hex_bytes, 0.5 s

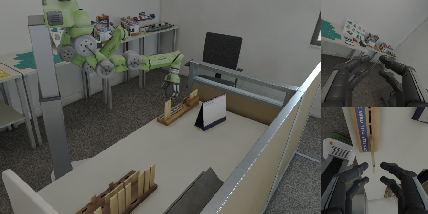R 80 753 1499, -17 91 -37, 80 -10 -59, 25, tips 19 -20 147, 18 21 146, -18 21 147, -18 -21 146. L -325 488 2070, -28 15 95, 75 -58 31, 20, tips 19 18 147, 18 -18 147, -18 -18 147, -18 18 147. Base. Camera 939, 2 48 88, 100 -4 0

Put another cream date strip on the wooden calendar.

3C39F98E280C7F17F3CBA8008008008008008008008008008008008008057FD7FD800800800D7B800800800800800800800800800800800800800800800
